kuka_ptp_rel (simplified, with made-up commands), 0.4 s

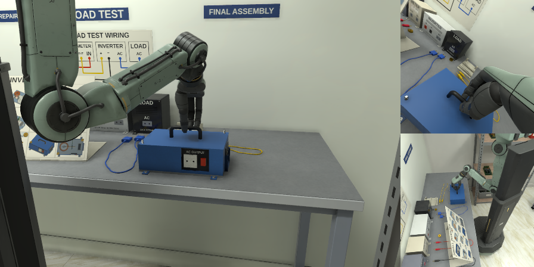R joints -27 -11 125 28 -87 -41, 346 257 128, -2 2 -100, 28 96 1, 6, tips 21 40 149, 28 67 151, 5 65 150, -16 61 146. Torso joints 744. Base. Camera 170 -611 381, 24 92 -30, 97 -25 0

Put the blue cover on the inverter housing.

PTP_REL {A1 -0.03, A2 0.07, A3 0.02, A4 -0.02, A5 -0.07, A6 0.06}
GRIP(10.2)
SET_thumb({thumb_x 0.0, thumb_y -27.3, thumb_z 8.3})
SET_index({index_x 1.2, index_y 19.0, index_z 7.1})
SET_middle({middle_x -0.9, middle_y 7.9, middle_z 3.2})
SET_ring({ring_x -0.9, ring_y 6.6, ring_z 2.0})
